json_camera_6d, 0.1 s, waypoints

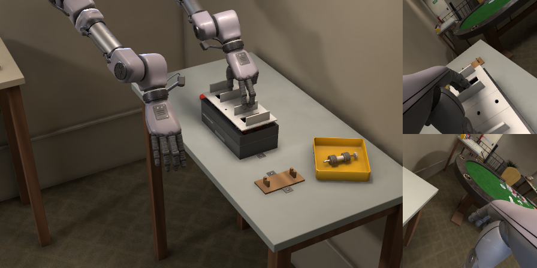R -76 47 1676, 2 84 55, 35 51 -79, 96, tips 15 -12 123, 26 105 124, 5 106 125, -16 106 122, -40 102 103. L 112 -112 1970, 1 84 55, -46 -48 75, 87, tips 14 3 124, 25 -99 125, 5 -99 125, -12 -43 56, -28 -40 51. Base. Camera 1124, -2 -84 -55
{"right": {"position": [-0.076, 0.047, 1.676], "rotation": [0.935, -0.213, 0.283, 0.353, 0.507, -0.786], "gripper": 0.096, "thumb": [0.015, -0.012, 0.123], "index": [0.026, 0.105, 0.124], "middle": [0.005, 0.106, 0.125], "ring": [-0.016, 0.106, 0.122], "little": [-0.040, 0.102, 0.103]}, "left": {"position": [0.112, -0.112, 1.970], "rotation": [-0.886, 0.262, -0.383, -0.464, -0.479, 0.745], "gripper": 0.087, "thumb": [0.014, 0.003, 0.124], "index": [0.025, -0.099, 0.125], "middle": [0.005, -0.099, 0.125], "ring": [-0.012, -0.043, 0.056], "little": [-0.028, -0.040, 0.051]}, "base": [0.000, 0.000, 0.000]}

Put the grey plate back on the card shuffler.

{"right": {"position": [-0.076, 0.047, 1.676], "rotation": [0.935, -0.213, 0.283, 0.353, 0.507, -0.786], "gripper": 0.096, "thumb": [0.015, -0.012, 0.123], "index": [0.026, 0.105, 0.124], "middle": [0.005, 0.106, 0.125], "ring": [-0.016, 0.106, 0.122], "little": [-0.040, 0.102, 0.103]}, "left": {"position": [0.112, -0.109, 1.971], "rotation": [-0.888, 0.264, -0.378, -0.460, -0.479, 0.747], "gripper": 0.073, "thumb": [0.016, -0.020, 0.125], "index": [0.024, -0.085, 0.127], "middle": [0.005, -0.090, 0.125], "ring": [-0.012, -0.042, 0.058], "little": [-0.027, -0.040, 0.051]}, "base": [0.000, 0.000, 0.000]}
